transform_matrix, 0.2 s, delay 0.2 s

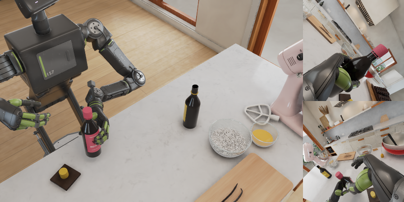R 447 -219 349, 7 86 -50, 100 -8 1, 54, tips 15 12 124, 24 81 125, 6 81 125, -10 40 67, -21 40 60. L 483 -98 163, 40 -92 2, -91 -40 -3, 52, tips 12 -17 124, 20 -83 125, 3 -83 125, -13 -84 122, -29 -85 109. Camera 1150 -375 1044, -53 46 -71, 65 76 1
right matrix: 0.030 0.997 0.072 0.447 0.503 -0.078 0.861 -0.219 0.864 0.010 -0.504 0.349; gripper: 0.054; thumb: 0.015 0.012 0.124; index: 0.024 0.081 0.125; middle: 0.006 0.081 0.125; ring: -0.010 0.040 0.067; little: -0.021 0.040 0.060
left matrix: -0.030 -0.915 0.403 0.483 0.005 -0.403 -0.915 -0.098 1.000 -0.026 0.016 0.163; gripper: 0.052; thumb: 0.012 -0.017 0.124; index: 0.020 -0.083 0.125; middle: 0.003 -0.083 0.125; ring: -0.013 -0.084 0.122; little: -0.029 -0.085 0.109

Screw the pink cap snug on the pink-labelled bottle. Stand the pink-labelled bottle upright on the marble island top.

right matrix: 0.030 0.997 0.073 0.446 0.503 -0.078 0.861 -0.219 0.864 0.011 -0.504 0.350; gripper: 0.053; thumb: 0.015 0.013 0.124; middle: 0.006 0.080 0.125; ring: -0.010 0.041 0.066
left matrix: -0.034 -0.846 0.533 0.481 -0.008 -0.533 -0.846 -0.006 0.999 -0.033 0.011 0.160; gripper: 0.037; thumb: 0.018 -0.070 0.101; index: 0.020 -0.054 0.120; middle: 0.004 -0.063 0.121; ring: -0.012 -0.077 0.121; little: -0.028 -0.082 0.109
